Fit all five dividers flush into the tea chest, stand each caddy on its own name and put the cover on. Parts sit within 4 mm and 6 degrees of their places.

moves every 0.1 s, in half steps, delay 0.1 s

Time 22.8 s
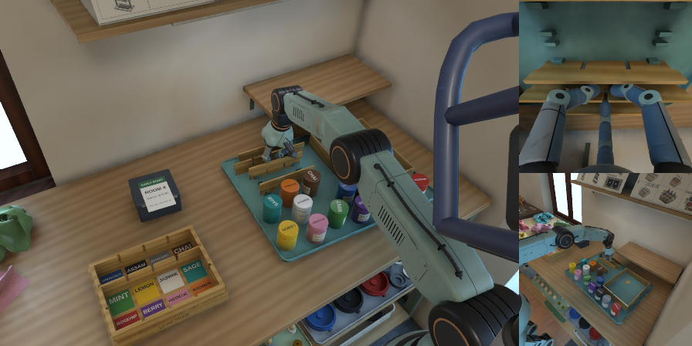C545 R523731502490598519401490502018t500483647i514508646m485508646e561647413

Rt500505500m504498500
Rt500505500i496498500m504498500
Rt500505500i496498500m504498500
Rt500505500i496498500m501500500
Rt500505500i496497500
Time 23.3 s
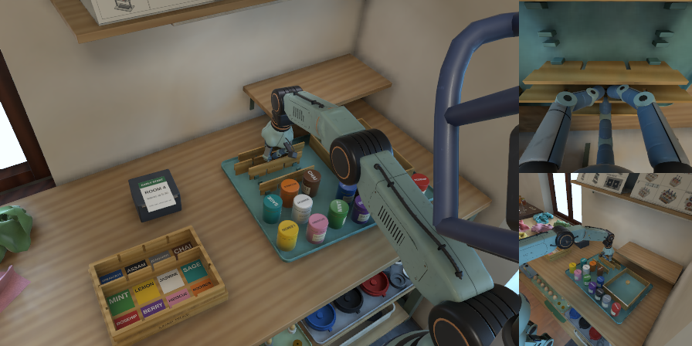C545 R523732502490598519401490502006t500491647i509505647m488507647e561647413

Rt500505500i495497500m500500499
Ri495497500
Rt500511493i486492491m516490491
R499498502t500522485i474485478m529483479
R499488502t500529477i467481465m537479467
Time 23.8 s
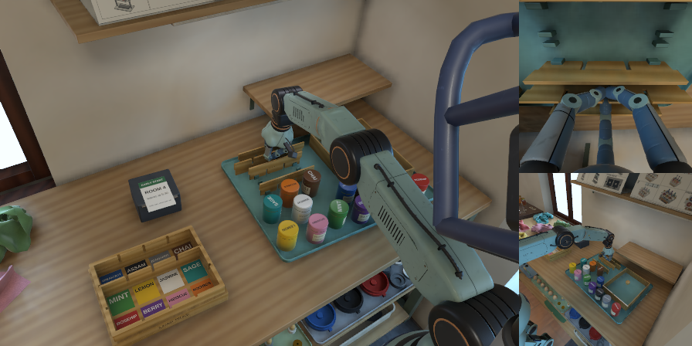C545 R523732502490598519401490502001t500494647i506503647m489506647e561647413

R501472498
R507448485i466481466m535479468
R512426473
R509408471i467481467
R495406473
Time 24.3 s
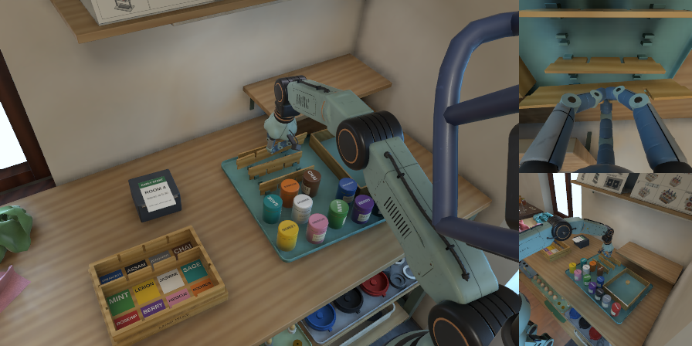C545 R525716498490598520401489502000t500495646i506503646m491507646e562628409

R474434451
R453466424
R445488409498500499500
R446496407496500498500
R446500407
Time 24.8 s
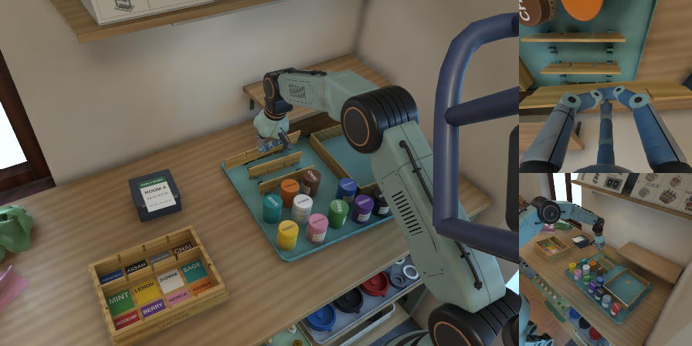C545 R513707478490598519401490502000t500495646i506503646m491507646e558609396

R445500409494500499500
R445500409494500499500
R444500406495500498500
R444500406495500498500
R444500406495498498500
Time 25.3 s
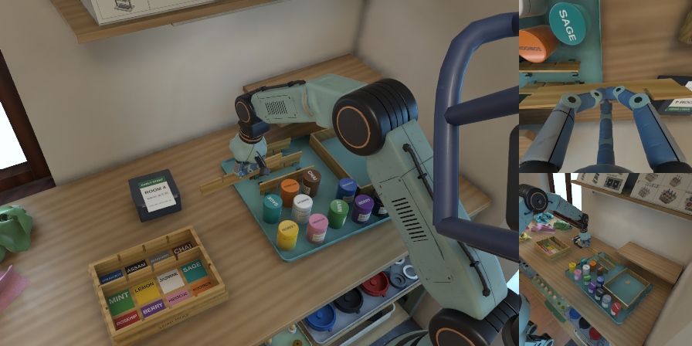C545 R500707455492598516400491502000t500495646i506503646m491507646e552602387

R444500406495498498500
R445500409495500498500
R444500406494500499500
R442498405494500499500
R444500406495500498500
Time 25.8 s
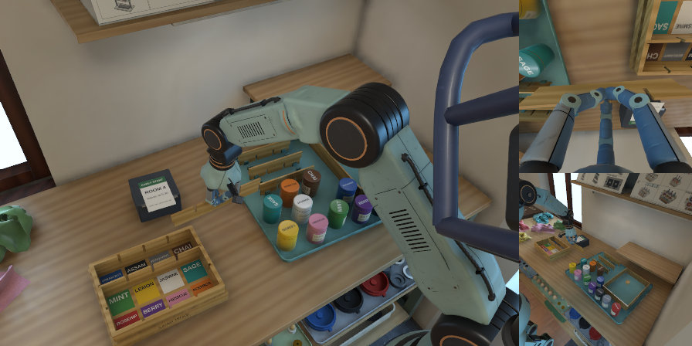C545 R485707429493599511400493502000t500495646i506503646m491507646e545597375

R445500409495500498500
R446500407495500498500
R444500406495498498500
R444500406494498499500
R447500410494500499500
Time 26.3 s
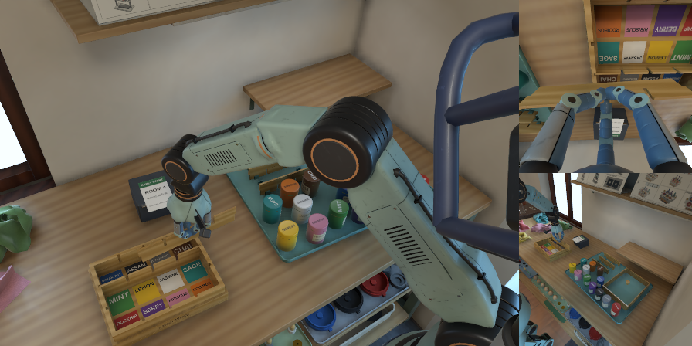C545 R470707404496600507400496502000t500495646i506503646m491507646e537596365

R448506412
R451514419496500498500
R463522437
R473530457
R484528477497500501500
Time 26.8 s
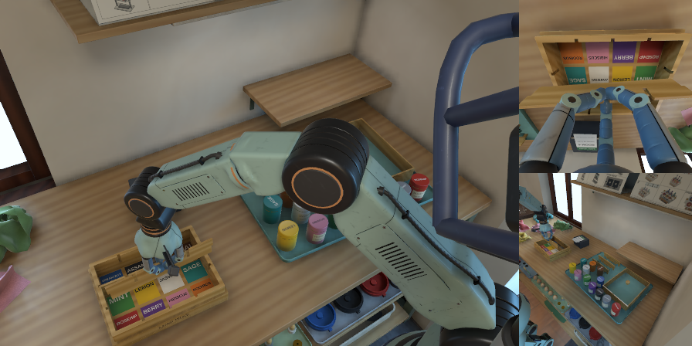C545 R458710383498600505400498502000t500495646i506503646m491507646e530600356

R495522491
R499510497
hold
R500500500
hold
hold
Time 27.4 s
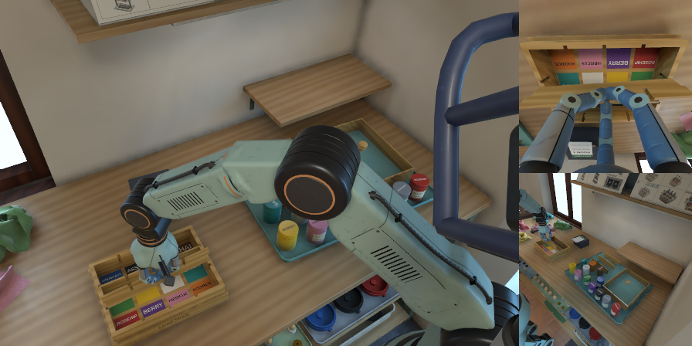C545 R456714381497600504400497502000t500495646i506503646m491507646e527603355

R502504501499502502500
R502508501498506504500
R502508501498506505500
R502506501498504505500
R500506500
R500506500500502500500
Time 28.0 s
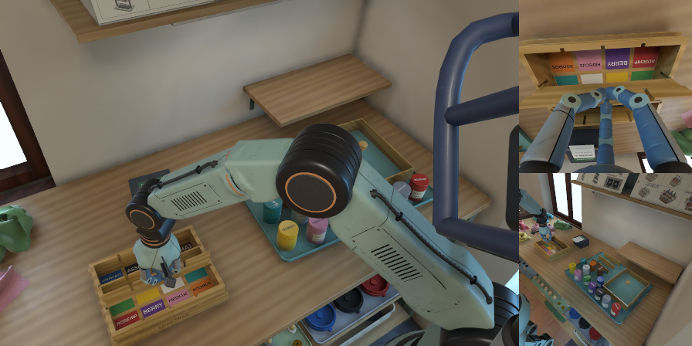C545 R457716381494600502400494506000t500495646i506503646m491507646e528602356

R502506501
R502506501
R502508501
R499510502
R500516500
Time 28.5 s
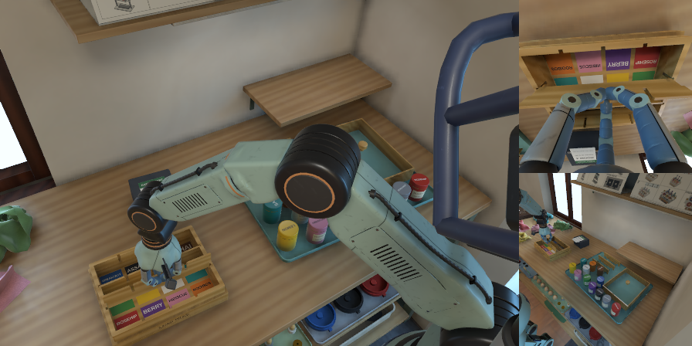C545 R457718381494600502400494507000t500495646i506503646m491507646e527603356

R500520500
R498518499
R496514498500502500500
R499510497
R501506498
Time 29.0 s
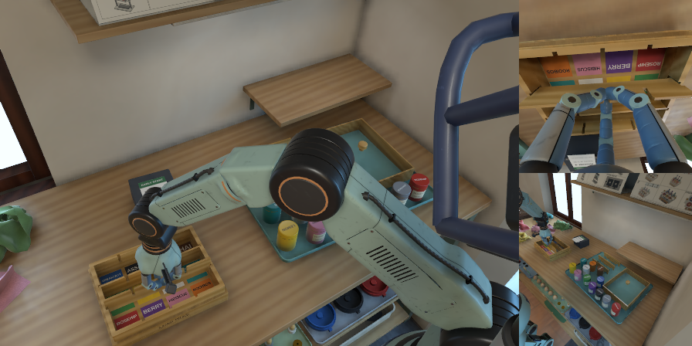C545 R457722381494600502400494508000t500495646i506502646m491506646e525606357

R498504499500498500500
hold
R499502502500498500500
R502502501500496500500
R502504501500498500500
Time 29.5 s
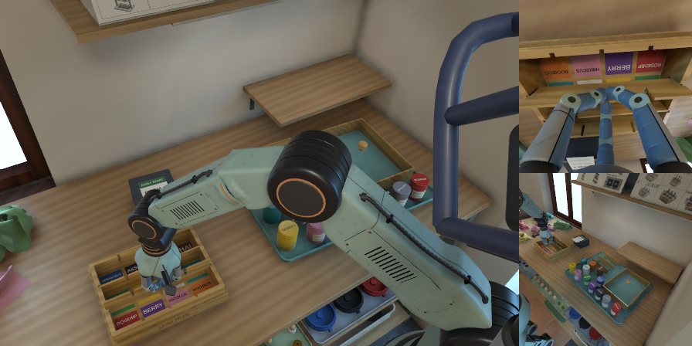C545 R456723381494600502400494506000t500495646i506503646m491506646e525606357

R502504501
R502502501501502498500
R502502501
R500502500500502500500
R499502502500502500500
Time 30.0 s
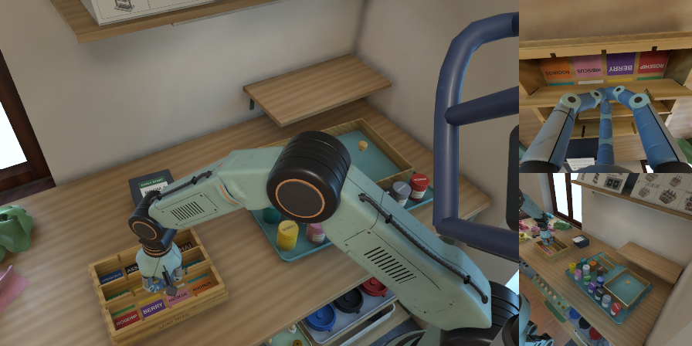C545 R457724381495600502400495506000t500495646i506503646m491507646e525607357

R500502500
R498504499501500498500
hold
R500502500
hold
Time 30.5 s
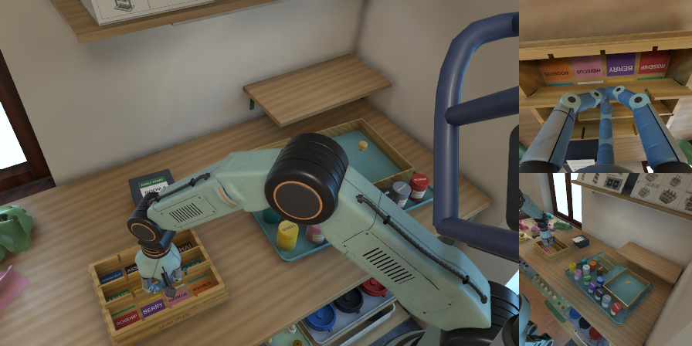C545 R457725381496600503400496507000t500495646i506503646m491507646e524608357

hold
R500512500
R500522500
R500524500
R500520500
hold
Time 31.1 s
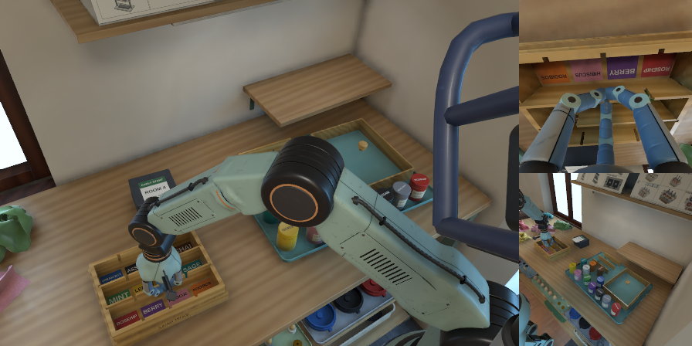C545 R457729381496600503400496507000t500495646i506503646m491507646e523610358

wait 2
Rt500522485i473485477m527483478
Rt500508496i490494494m510494495
Rt500499500i501500500m499500500
R500498500t500497500i503501500m498501500
R500488500t500495499i504502499m496502499
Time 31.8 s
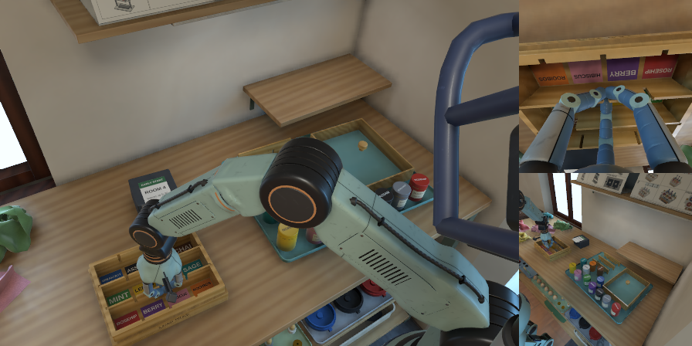C545 R457730381496600503400496507004t500492647i508504647m489508647e523610357

R500472500t500491499i507505499m493503499
R505444504t500491500i506505500m492504500
R515428516t500494501m497501501
R537444543499500497500m501499501
R557470572497498497500
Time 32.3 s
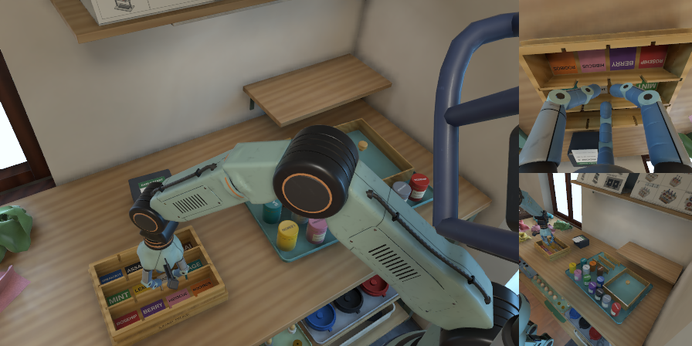C545 R459717384496600503400495507020t500483646i514508646m482511646e527604357

R569490586495498496500m502498500
R571498590495500496500
R570500589495500496500
R570500587495498496500
R570500587496498494500
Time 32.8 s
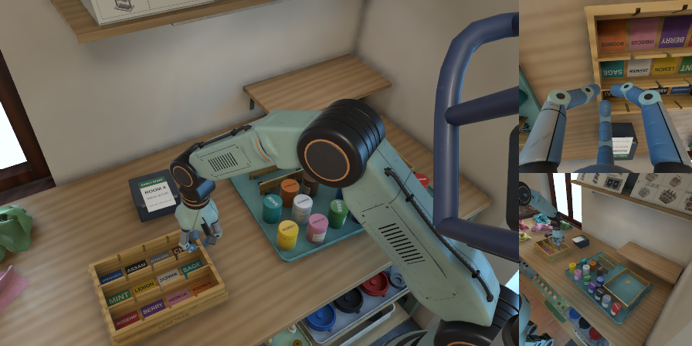C545 R480715409499600498400499506019t500483647i515509646m485509647e538600371

R570500587498500495500
R572500588497500497500
R572500588495498496500
R571502590496498494500
R570502587496498494500
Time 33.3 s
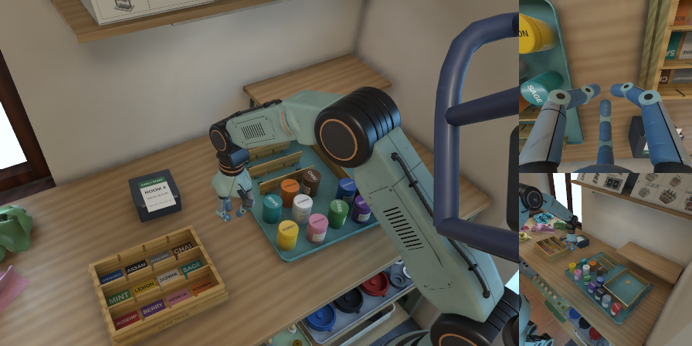C545 R497715431503600494400503505019t500483647i515509646m485509647e545602381

R570500587496500494500
R570500587497500497500
R570500587497498497500
R570500587496498494500
R570500587496500494500
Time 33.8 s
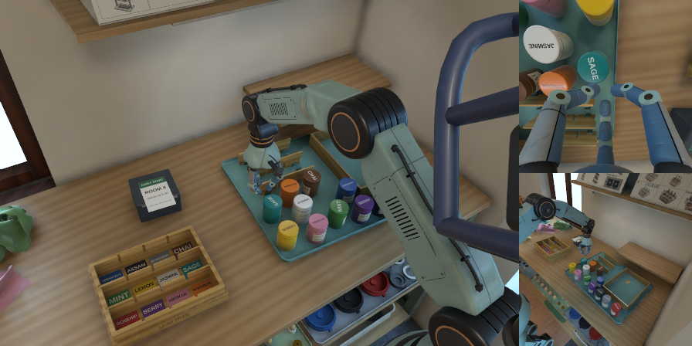C545 R516715455507599490400507503019t500483647i515509646m485509647e552610394

R570502587495500496500
R566506583497498497500
R562516576497498497500
R543532555
R525546531501500498500
